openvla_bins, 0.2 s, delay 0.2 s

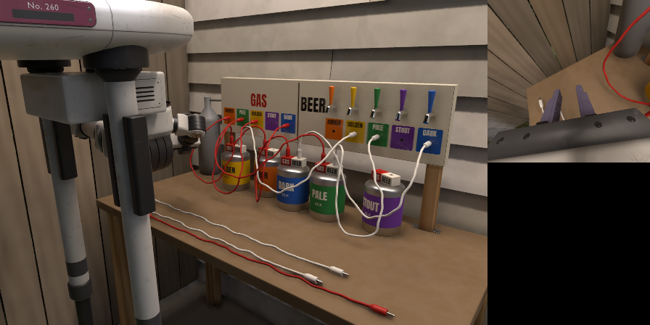R -263 -43 1431, -46 35 81, 85 -8 52, 28. Base. Camera 539, -1 -96 -27

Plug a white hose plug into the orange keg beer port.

109 162 131 131 107 119 65 128 128 128
